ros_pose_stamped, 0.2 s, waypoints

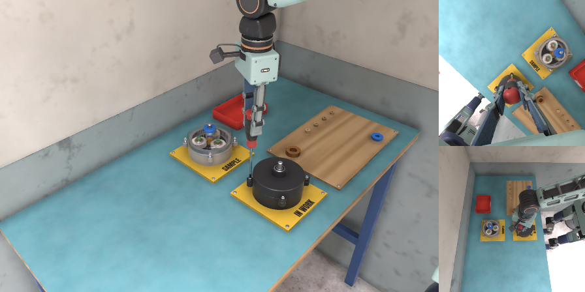R 548 139 1092, 0 1 -100, 89 -46 0, 31. Base. Camera 83 720 1583, 56 -57 -60, -72 -70 -1
pose: {position: {x: 0.5483, y: 0.1387, z: 1.0921}, orientation: {x: -0.854, y: -0.520, z: -0.001, w: 0.002}}
gripper: {position: 0.0307}
base: {forward: 0.0000, left: 0.0000, turn_left: 0.000}

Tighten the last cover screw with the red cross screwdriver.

pose: {position: {x: 0.5493, y: 0.1392, z: 1.0901}, orientation: {x: -0.957, y: -0.291, z: -0.002, w: 0.001}}
gripper: {position: 0.0000}
